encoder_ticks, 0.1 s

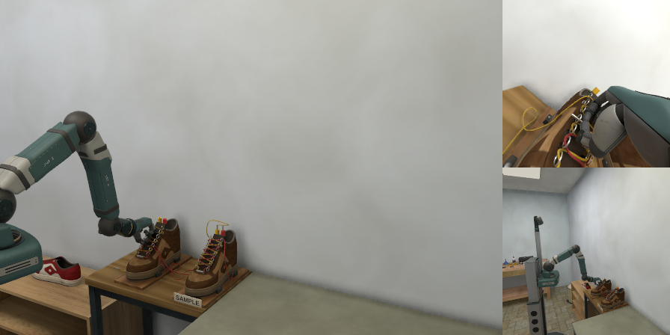R joints -7 55 116 -57 -1, 643 83 125, 48 4 -87, 87 12 48, 0, tips 18 38 106, 20 51 108, 7 44 65. Torso joints 750. Camera -510 -1370 876, 74 62 -25, 64 -77 0
1971,2673,3372,1397,2034,0,18,38,106,20,51,108,7,44,65,750

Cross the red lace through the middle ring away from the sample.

1965,2677,3369,1396,2034,0,18,42,104,20,48,106,6,44,65,750
